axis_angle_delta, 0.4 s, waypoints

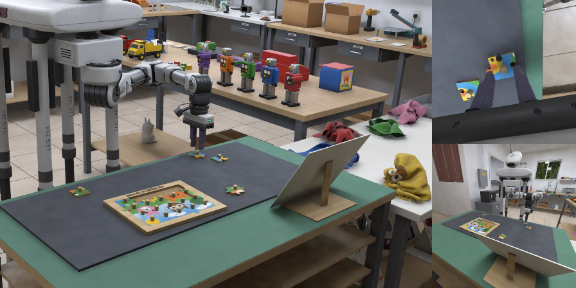R 482 232 53, 0 -1 -100, -100 9 0, 30. Base. Camera 1732 -1289 750, -57 75 -33, 78 62 5

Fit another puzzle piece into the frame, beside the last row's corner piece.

position: 0.1 0.0 -2.3; rotation: -0.15 -0.99 0.00 0.5; gripper: 1.9
base: 0.0 0.0 0.0
